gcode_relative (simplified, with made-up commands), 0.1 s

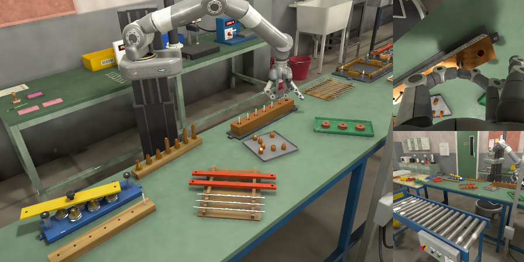R 109 660 89, 0 -2 -100, -1 100 -2, 0, tips 0 -13 157, 30 113 167, 0 6 157, -30 113 167. Base. Camera 1590 191 801, -87 2 -50, 7 99 -9

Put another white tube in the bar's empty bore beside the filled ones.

G91 G1 X0.3 Y-0.3 Z4.0 A0.0 B0.0 C0.0 S0.4
M100 (thumb) 0.0 -1.4 0.8
M100 (index) 0.0 1.5 -1.1
